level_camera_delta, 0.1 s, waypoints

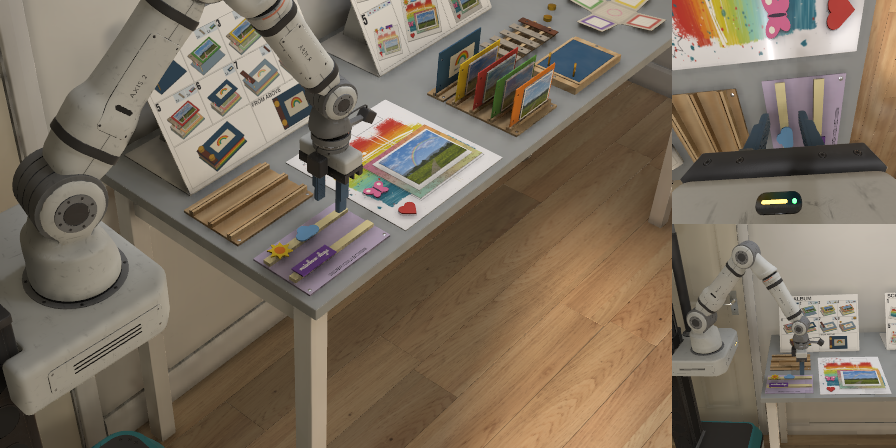R 3 1226 1536, 0 100 0, 74 0 -67, 41. Base. Camera 1286, 1 64 77, 100 -1 0

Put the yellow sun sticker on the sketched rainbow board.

R450490450500499500510 B500500500
